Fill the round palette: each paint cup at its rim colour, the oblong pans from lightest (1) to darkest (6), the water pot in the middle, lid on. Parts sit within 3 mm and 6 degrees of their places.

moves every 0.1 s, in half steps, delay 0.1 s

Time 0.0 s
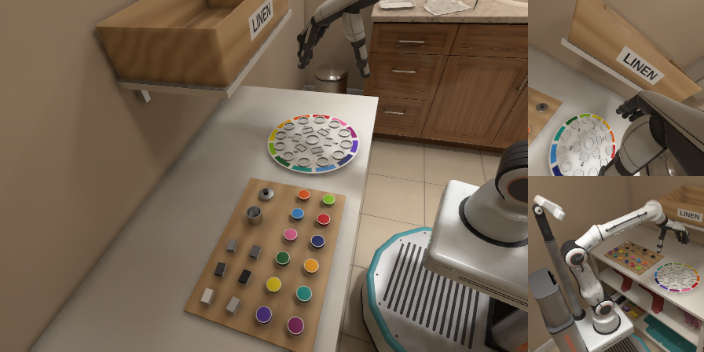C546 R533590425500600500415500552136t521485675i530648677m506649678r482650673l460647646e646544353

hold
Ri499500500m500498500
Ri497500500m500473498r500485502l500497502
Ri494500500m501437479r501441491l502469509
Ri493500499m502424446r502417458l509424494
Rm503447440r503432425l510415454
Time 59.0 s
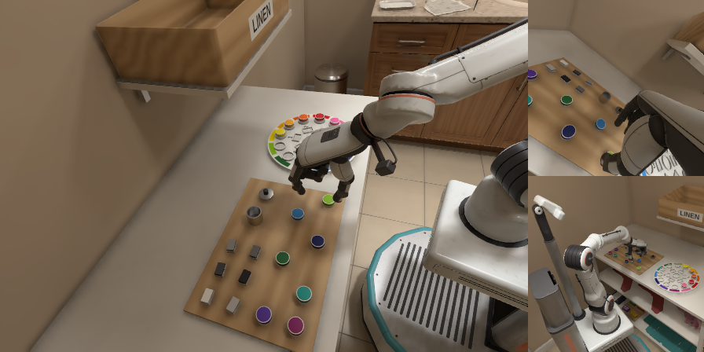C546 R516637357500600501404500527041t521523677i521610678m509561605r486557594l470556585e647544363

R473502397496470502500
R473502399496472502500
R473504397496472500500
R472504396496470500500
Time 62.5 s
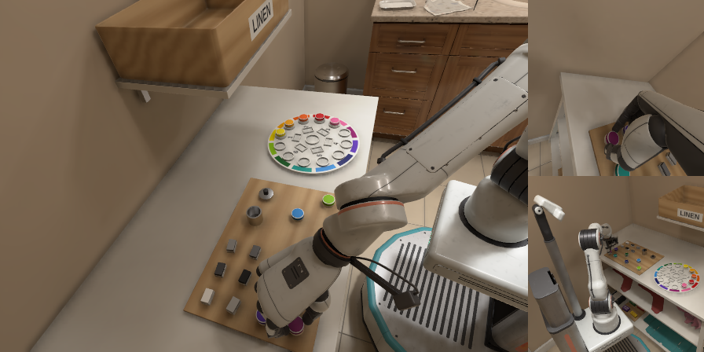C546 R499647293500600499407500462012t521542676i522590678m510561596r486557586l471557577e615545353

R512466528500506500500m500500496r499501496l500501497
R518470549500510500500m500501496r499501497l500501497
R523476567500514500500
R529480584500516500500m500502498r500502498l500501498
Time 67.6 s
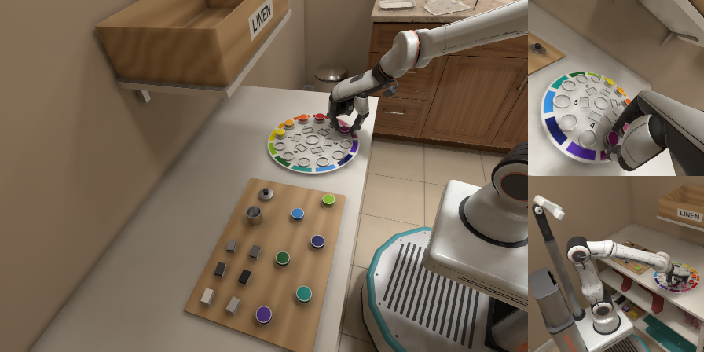C546 R548650438499600500412499548015t521540676i522591678m509564589r485561579l469559572e640543355

R502492499t500498500i500502500
R502482499t500498500i500503500
R503470501t500492500i500508500m500498506r500498505l501498505
R500464500t500487500i499514500m500499506l500498505
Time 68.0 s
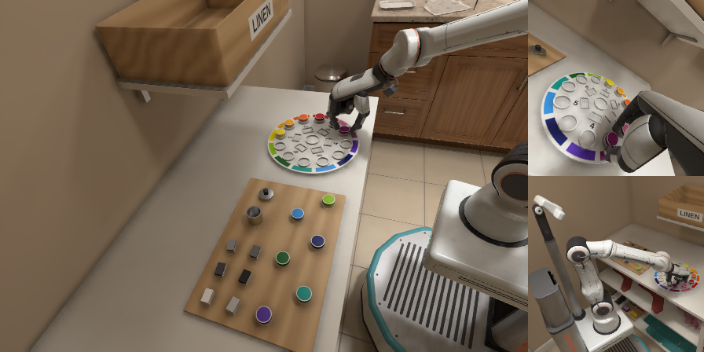C546 R548648438499600500412499548019t521538676i522594678m509564589r485561580l469559572e641543353

R494468488500498500500t500486500i499514500m500497511r500498509l501498508
R488476472500496500500i500509500m500499510r500498507l501499506
R480482456500492500500m500500508r500501505l500500504
R471482438500488500500m500501504r500500503l500500502
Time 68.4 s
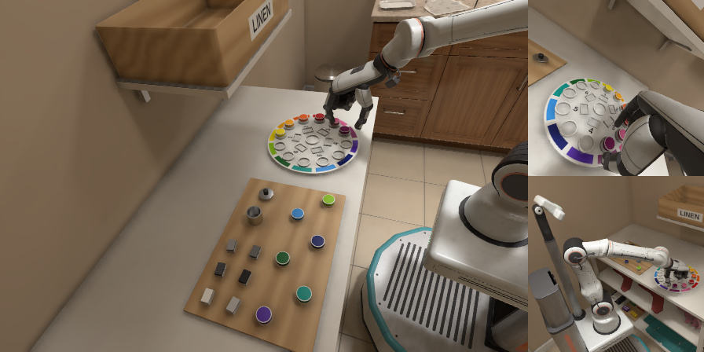C546 R546642434499600500411499546040t521523676i521609678m509561602r486558590l469556581e645544351

R465486422497486499500r500500503l501500502
R459488406497484499500m500500501
R456492405498484501500m500500501r500499502l501499502
R455492402499484503500
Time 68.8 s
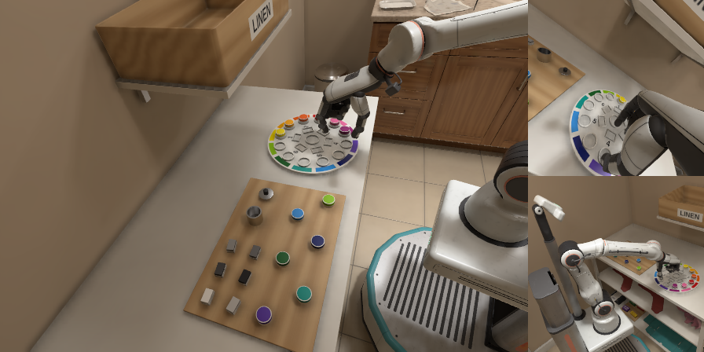C546 R538639416500600500407500536042t521522676i522610678m509562605r486558593l470556584e651545350

R456494404498486501500
R455494402498486501500
R455496402496484502500
R455496402496484502500
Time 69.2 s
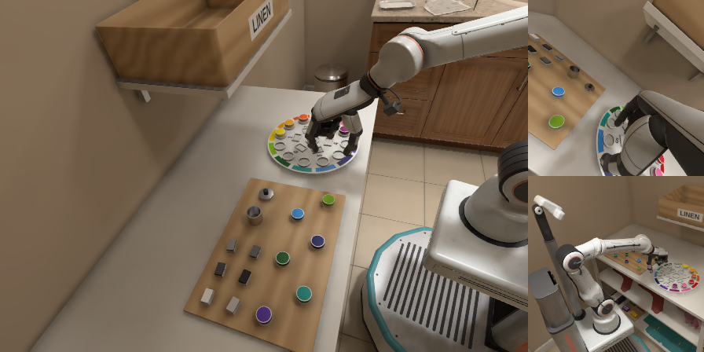C546 R528638396500600501403500526042t521522676i522610678m509562605r486557594l470555585e654545354

R455496402496484502500
R456498404496484502500
R456500404496486502500
R454498405496486502500
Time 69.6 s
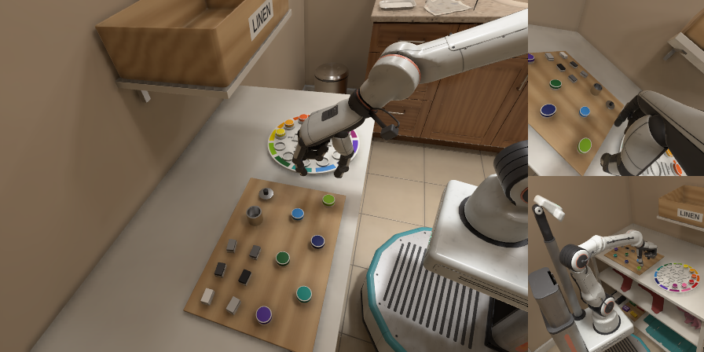C546 R519637375500600500401500515042t521522676i522610678m509562605r486557594l470555585e650544360

R455500402498484501500
R455500402498484501500
R455502402496484502500
R455502402496484502500
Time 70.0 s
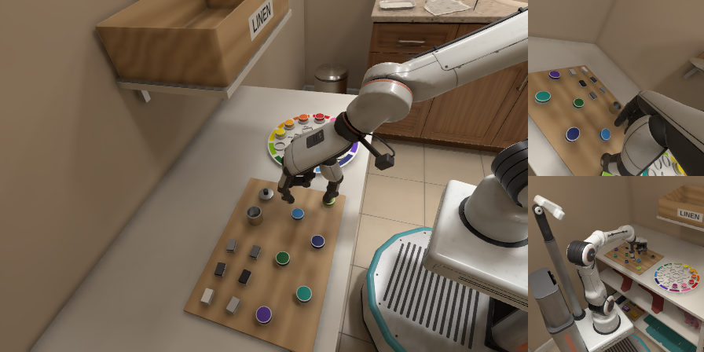C546 R509637354500600501400500503042t521522676i522610678m509562605r486557594l470555585e639543362

R456504404496486502500
R456504405496486502500
R456504404496484502500
R456504405496484502500
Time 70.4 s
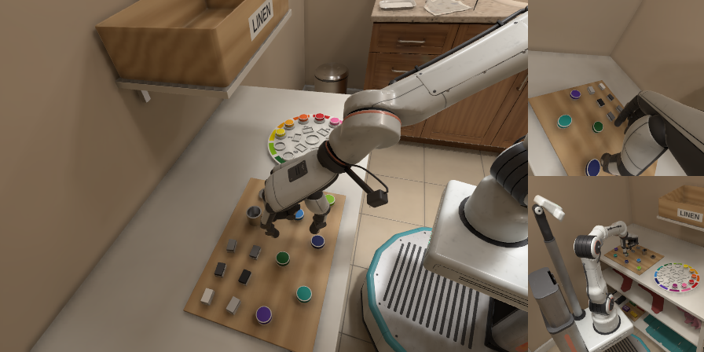C546 R499638332500600500400500492042t521522676i522610678m509562605r486557594l470555585e627543360

R456504405496486502500
R455504406496486502500
R458506413498484501500
R465508426498486501500
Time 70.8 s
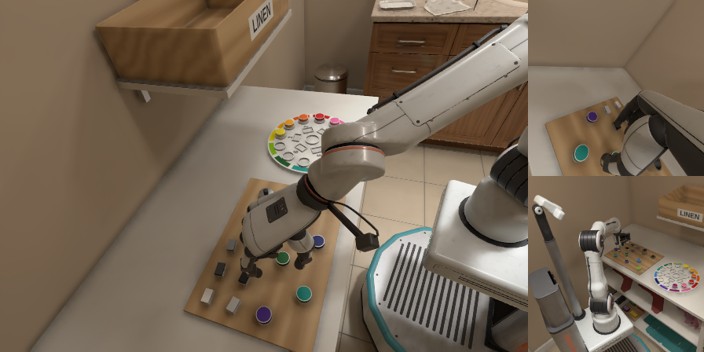C546 R489639312500600500402500481042t521522676i522610678m509562605r486557594l470555585e613546354

R473510442496488502500
R480514456496492502500
R486520471496494502500
R492524484
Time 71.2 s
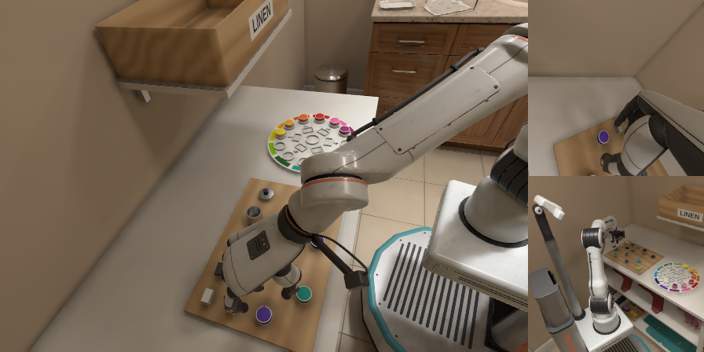C546 R484642300501600500404501473042t521522676i522610678m509562605r486557594l470555585e606548350

R496514497
R500504500
R501498502
hold
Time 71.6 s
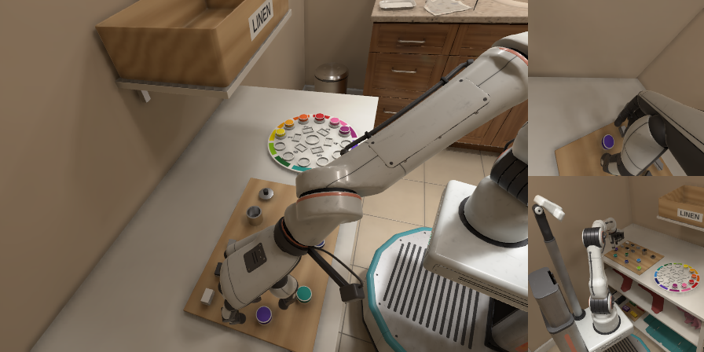C546 R483645298500600499404500473042t521522676i522610678m509562605r486557594l470555585e605549350

hold
hold
R502498504
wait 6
R503514501t500507500i500494500
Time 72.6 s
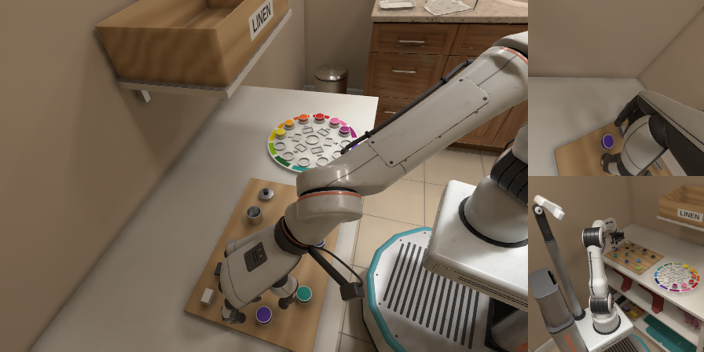C546 R483645299500600499404500473042t521522676i522610678m509562605r486557594l470555585e605549350

R503530501500498500500t500512500i500489500
R503532501t500512500i500488500
R501520502t500511500i500488500
Rt500510500i500488500
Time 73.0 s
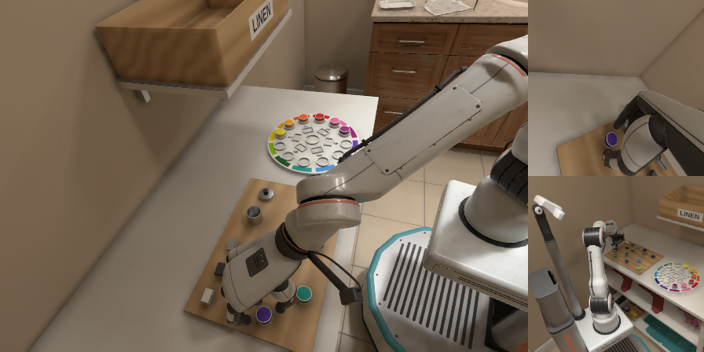C546 R483651299500600499404500472024t521534677i522598678m509562605r486557594l470555585e603549349

Rt500509500i499494500
Rt500503500i500495500
Rt500500499i500496499
Rt501503499i501491498m500500497r500500497l500500498
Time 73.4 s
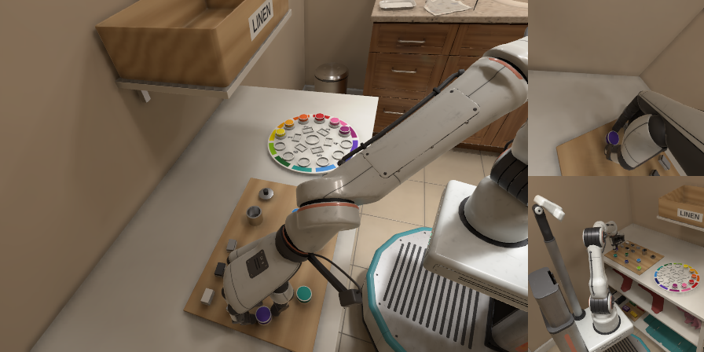C546 R483651299500600499404500472014t521541677i521591679m509562605r486557594l470555585e603549349

R503492501t501509498i501489497m500499495r500500496l501500496
R503484501r500500496l501501496
R502470499t501512497i502490497m500500495r500500496l501501496
R501460502m500500495r500500496l501501496
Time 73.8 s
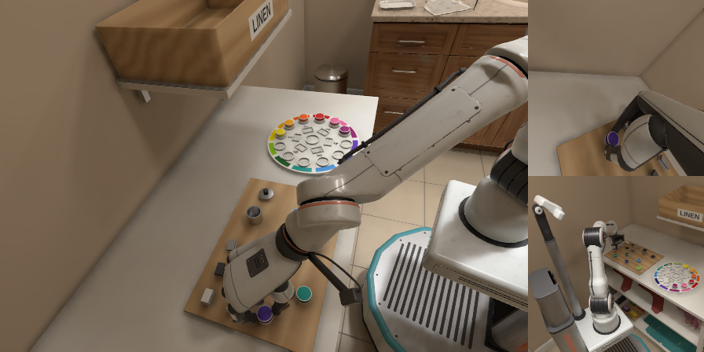C546 R483649299500600499404500472013t521540677i522589678m509561601r486557590l470556581e604549350

R506460512500504500500m500500496r500501496
R514466529500508500500t501510498m500500496r500501496l500501497
R525472545500510500500m500500496r500501496l500501497
R533474562500514500500m500500496r500501496l500501497
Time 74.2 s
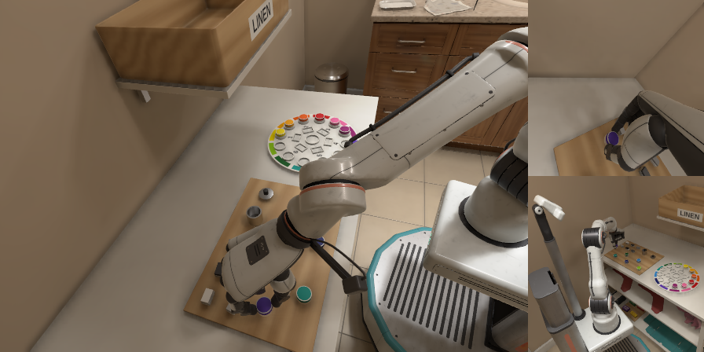C546 R485642302500600499403499475013t521541676i522589678m509562595r486558584l470557576e610547352

R542478578500516500500m500501496r500501497l500501497
R545484589502518499500t501511498r499501497l500501498
R549490596502518499500
R548492595502518499500m500502498r499502499l500501499
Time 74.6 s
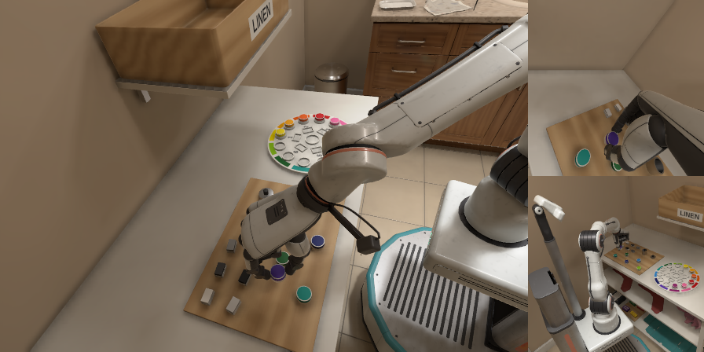C546 R494638320499600498401499488014t521541677i522589678m509563590r486559580l469559573e624543359

R549494596501518497500
R549494596501518497500
R551496595504518498500
R551496595504518498500
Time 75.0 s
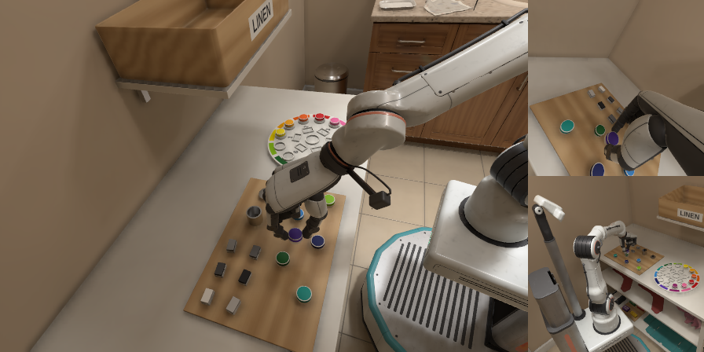C546 R504637340499600498400499501014t521541677i522589678m509564589r485560580l469560572e638543362

R550496598504518498500
R549498596504518498500
R548498595501520497500
R549500596501520497500
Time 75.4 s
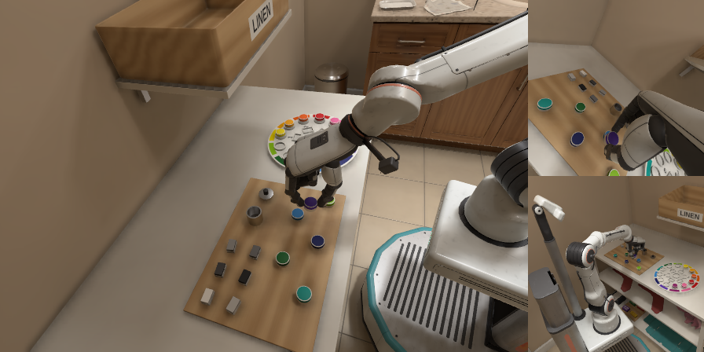C546 R515636361498600498401499515014t521541677i522589678m509564589r485560580l469560572e650544361

R548500595504518498500
R550502598504518498500
R549502596504518498500
R549504596504518498500
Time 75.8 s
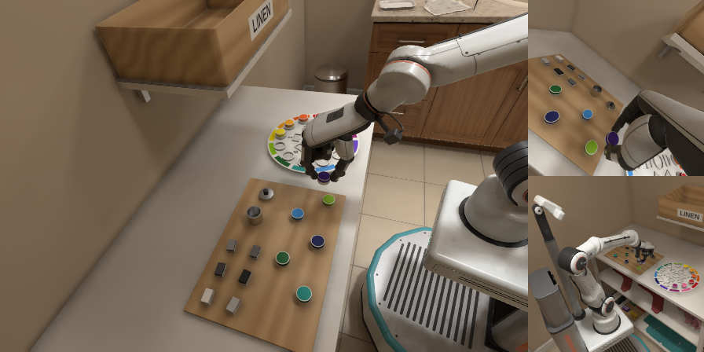C546 R525636381498600498404499529014t521541677i522589678m509564589r485560580l469560572e658546356

R548504595502518499500
R547504597501518497500
R550506598503518496500
R548506595504518498500
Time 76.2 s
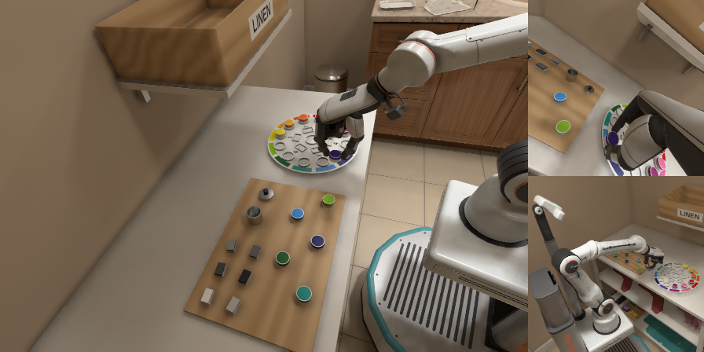C546 R535637401498600498409499541014t521541677i522589678m509564589r485560580l469560572e658547349

R544506587504520498500
R539508577504518498500
R529512562504514498500
R522516547504512498500
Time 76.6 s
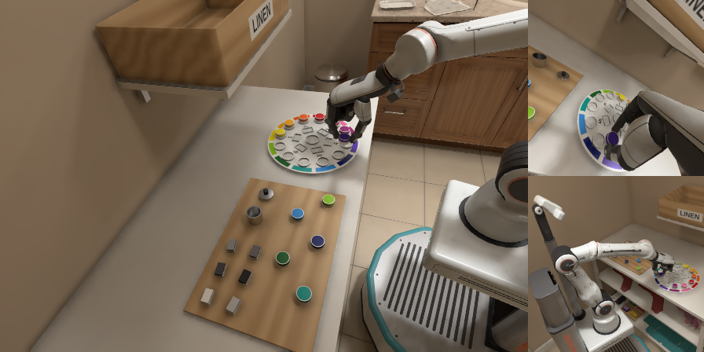C546 R544639418498600498415499553014t521541677i522589678m509564589r485560580l469560572e654546346

R514522531
R509526518502504499500
R505518509
hold
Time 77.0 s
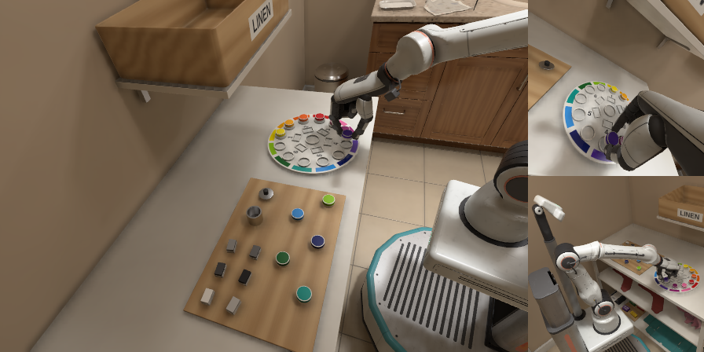C546 R547644424499600499418500557014t521541677i522589678m509564589r485560580l469560572e652546347

hold
hold
hold
hold
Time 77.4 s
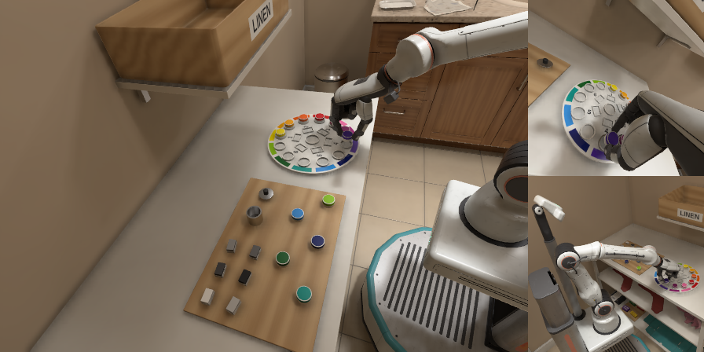C546 R547644424499600500418499557014t521541677i522589678m509564589r485560580l469560572e652546347

hold
R499500498
hold
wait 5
R501508502
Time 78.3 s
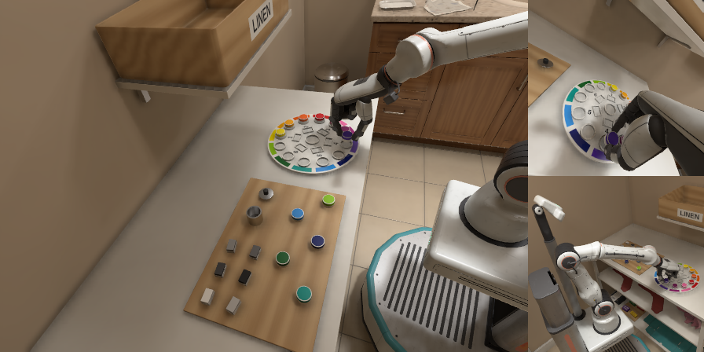C546 R547644424499600500418499557014t521541677i522589678m509564589r485560580l469560572e652546347

R501516502
R501520502
R500518500
R502516499
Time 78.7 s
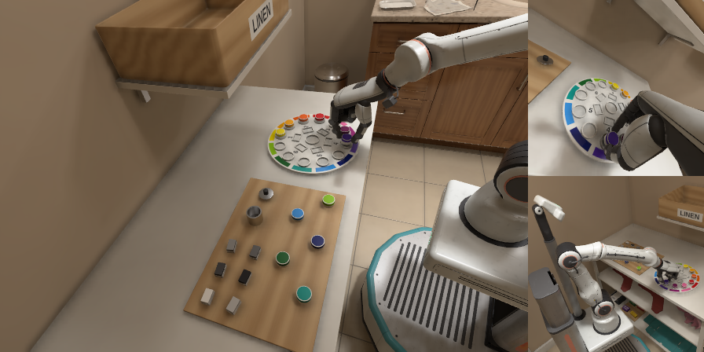C546 R547648424499600499418499557014t521541677i522589678m509564589r485560580l469560572e650545348

R502512499
R501504502500500500500
hold
Rt501511497i501491498r500501499
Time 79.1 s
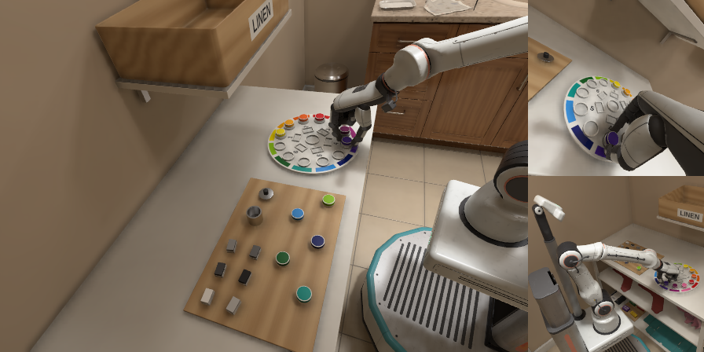C546 R547650424499600499418499557014t521541677i522589678m509564589r485560580l469560572e650545348

hold
R500500500t501508498i501493498
Rt500502500i500497499
R500502500t500499501i500500499r500499500
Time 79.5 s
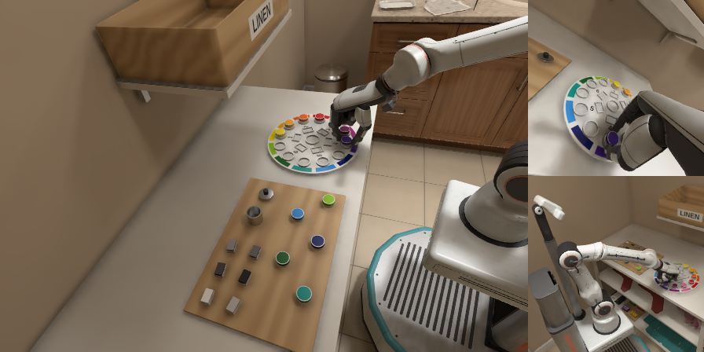C546 R547650424499600499418499557015t521541677i522590678m509564589r486561579l469560572e650545348

Rt500498500i500501500
Rt500498500i500502500
R500492500t500498499i500502500
R500482500t500495500i500506500m500499502r500500502l500499502
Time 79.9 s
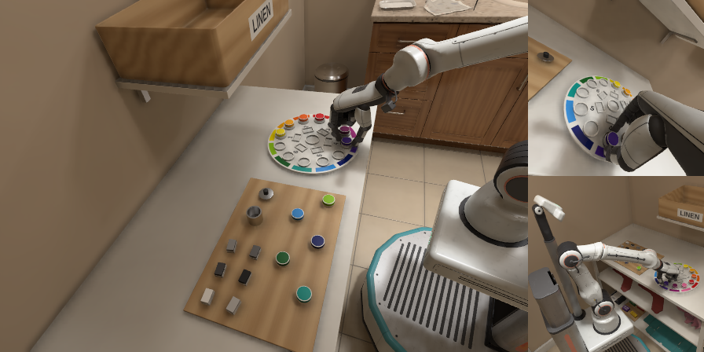C546 R547650424499600499418499557019t521538677i522592678m509564589r486560579l469560572e650545348

R503470501t500491500i499511500m500496506r500499505l501496504
R502464499t500487500i499515500m500497510l501497507
R496466488500498500500t500489500i499513500m499499512r500498509l501499504
R489476474499492498500l501500503
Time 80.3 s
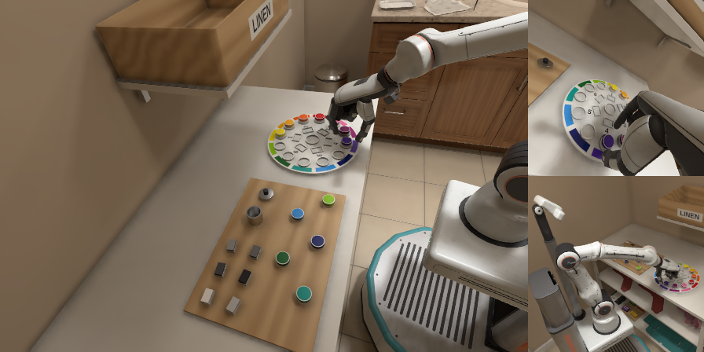C546 R547643423499600500418499557038t521525677i521607678m509561599r486558586l469556578e653546346

R484480454499488498500i500503500m500501506r500499507l500501504
R478482439500484500500r500500503
R472484422498482501500r500500503l500500502
R468488411498480501500l501500502
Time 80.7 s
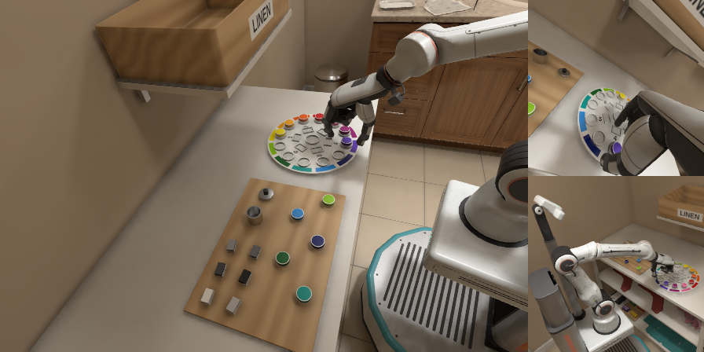C546 R542639411499600500412499547042t521522677i521610678m509562605r486557593l469557582e658547347

R465492404498478501500r500500501
R465494404498480501500l501499502
R465496404498480501500
R465496404496478500500
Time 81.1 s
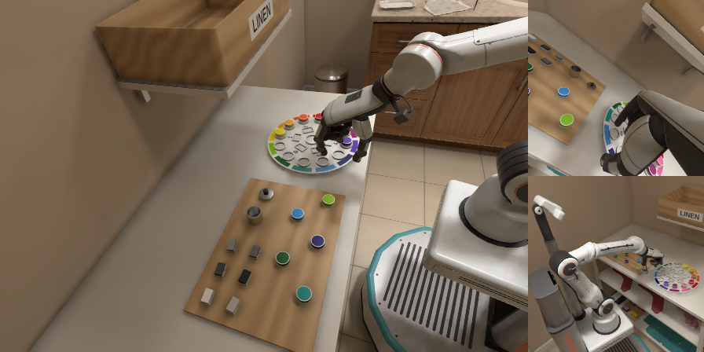C546 R534638390500600501406499533042t521522677i521610678m509562605r486557594l470556584e662548352

R464498402496478500500
R465500404496480502500
R465504404496480502500
R465506404496480502500
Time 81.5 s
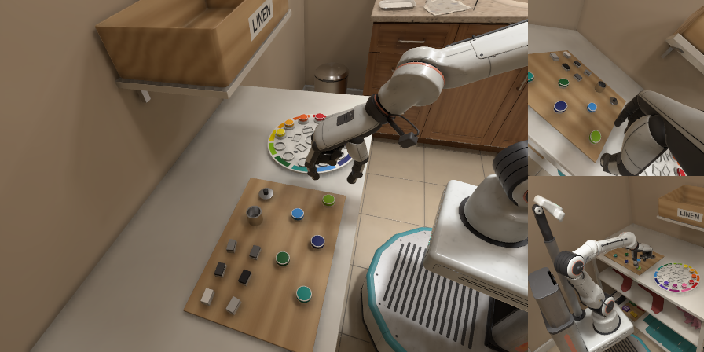C546 R526638370500600500402500518042t521522677i521610678m509562605r486557594l470556584e659546359

R464506402496478502500
R465506405496478502500
R467508413496480500500
R471510425496482500500
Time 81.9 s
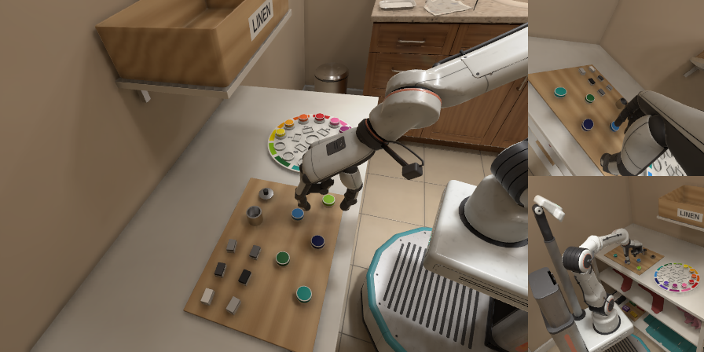C546 R519639349500600500400500503042t521522677i521610678m509562605r486557594l470556584e650544363

R479514441496484502500
R485518456496488502500
R490522471496492502500
R495524485498496501500
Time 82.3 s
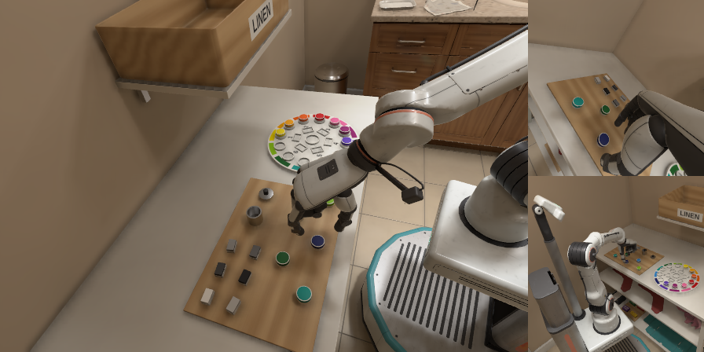C546 R515643339500600500400500494042t521522677i521610678m509562605r486557594l470556584e643543363

R499516494
hold
hold
R501498502
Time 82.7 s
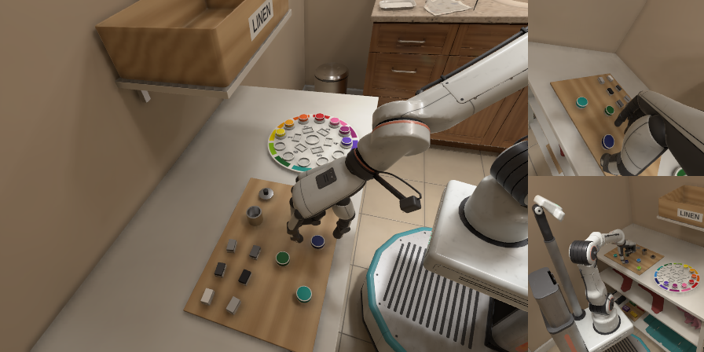C546 R515645338500600499400500493042t521522677i521610678m509562605r486557594l470556584e642543363

hold
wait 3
R501516502t500507500i500494500
R501532502t500512500i500489500
R501530502t500513500i500488500
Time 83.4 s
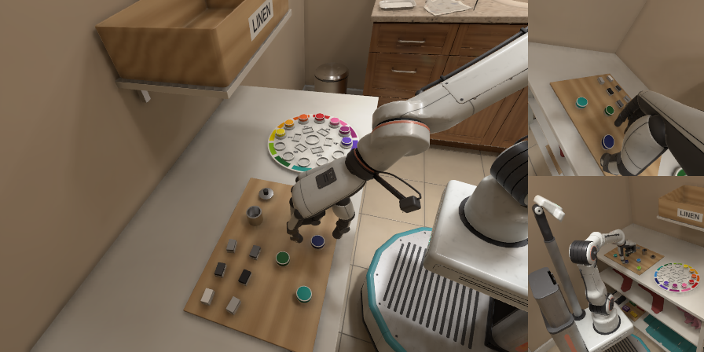C546 R515648338500600499400500493037t521526677i521607678m509562605r486557594l470556584e641543363

R501518502498500501500t500512500i500487500
Rt500511500i500487500
Rt500502499i500497499
Rt501506498i501493498m500500498r500500497l500500498
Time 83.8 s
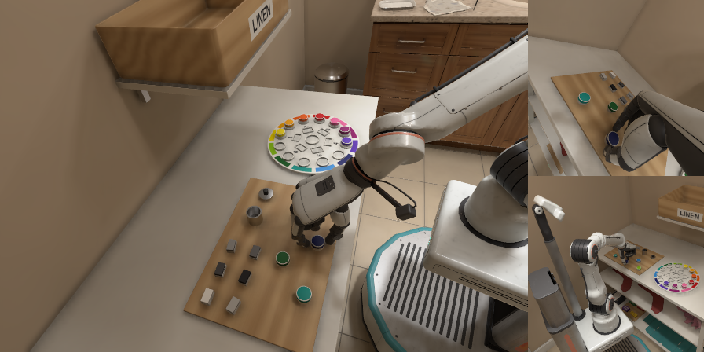C546 R515651338500600499400500493014t521541677i521591679m509562605r486557594l470556584e640543363

Rt501510497i501491497m500499495r500500496l501500496
Ri501491498m500500495r500500496
R501492502m500500495r500500496l501501496
R501484502m500500495r500500496l501501496
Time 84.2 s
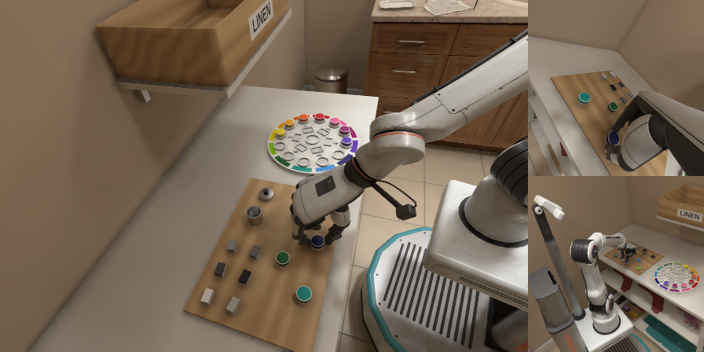C546 R515651338500600499400500493013t521542676i522590677m509562600r486557590l470556581e640543363

R501472502r500500496
R504462503m500500496r500501496l500501497
R505460513500502500500m500500496r500501496l500501497
R508464525500506500500
